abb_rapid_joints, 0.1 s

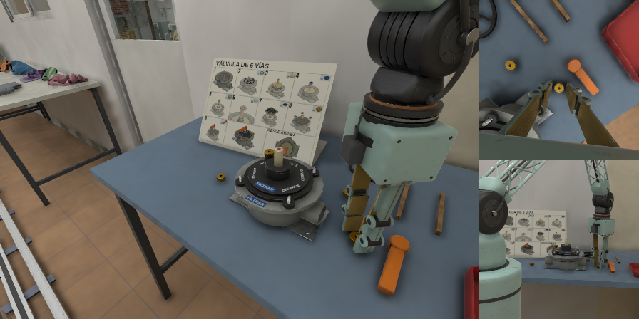R joints 37 48 105 0 28 12, 642 -466 32, 0 0 -100, -76 -65 0, 39. Torso joints 157. Base. Camera 276 -490 406, 64 55 -54, 62 -78 -6
MoveAbsJ [37.2,47.9,104.5,-0.5,27.6,12.3], vmax, fine, tool0;
g_MoveTo 39.3;
Set_torso [156.6];
Set_base [0.0,0.0,0.0];

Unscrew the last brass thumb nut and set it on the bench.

MoveAbsJ [37.2,46.4,104.4,-0.4,29.3,18.5], vmax, fine, tool0;
Set_base [0.0,0.1,0.0];
